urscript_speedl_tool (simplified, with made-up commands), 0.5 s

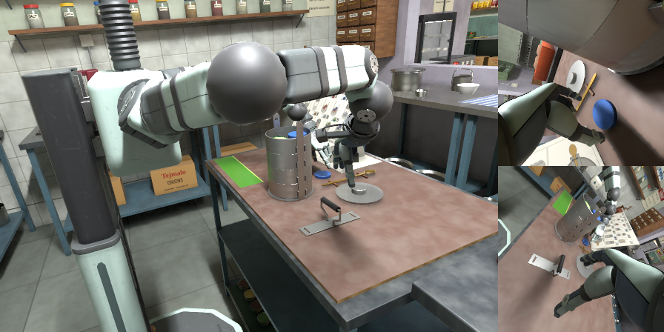R 185 292 635, 1 100 1, 0 -1 100, 81, tips 13 -10 103, 20 89 104, 5 90 105, -8 34 55. L 219 426 1036, 25 96 10, -38 1 93, 47, tips 13 2 104, 13 -80 105, 5 -36 62, -8 -33 56. Base. Camera 1268, -3 37 93, 100 9 0

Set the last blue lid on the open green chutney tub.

right: speedl(in_tool([0.000, 0.000, 0.000, 0.00, 0.00, 0.00]), a=5)
right: rq_move(0)
right: set_thumb([0.000, 0.000, 0.000])
right: set_index([0.000, 0.000, 0.000])
right: set_middle([0.000, 0.000, 0.000])
right: set_ring([0.000, 0.000, 0.000])
left: speedl(in_tool([0.018, 0.001, 0.062, 0.00, -0.01, -0.02]), a=5)
left: rq_move(105)
left: set_thumb([0.000, 0.000, 0.000])
left: set_index([0.000, 0.000, 0.000])
left: set_middle([0.000, 0.000, 0.000])
left: set_ring([0.000, 0.000, 0.000])
set_base([0.000, 0.000, 0.000])
